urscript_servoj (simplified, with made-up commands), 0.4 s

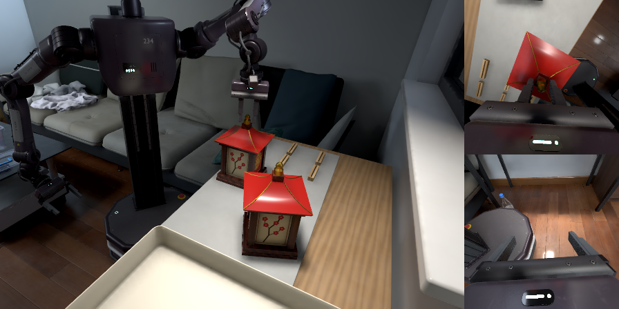R joints -43 48 -29 61 2 53 -166, 102 -365 523, 58 58 -57, 71 -71 0, 110. L joints 134 38 -133 96 -74 32 -72, 511 256 999, 0 0 -100, -51 -86 0, 33. Torso joints 664. Base. Camera 1232 -169 1338, -77 40 -50, 44 90 5
right: servoj([-0.7455, 0.8328, -0.4976, 1.0692, 0.0434, 0.9238, -2.9005])
right: rq_move(0)
left: servoj([2.3469, 0.6683, -2.3262, 1.6680, -1.2976, 0.5606, -1.2625])
left: rq_move(179)
set_torso([0.664])
set_base([0.000, 0.000, 0.0000])

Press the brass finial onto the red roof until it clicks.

right: servoj([-0.7451, 0.8325, -0.4979, 1.0684, 0.0433, 0.9244, -2.9006])
left: servoj([2.3682, 0.6614, -2.3212, 1.6577, -1.3218, 0.5829, -1.2762])
left: rq_move(174)
set_base([0.000, 0.000, 0.0003])
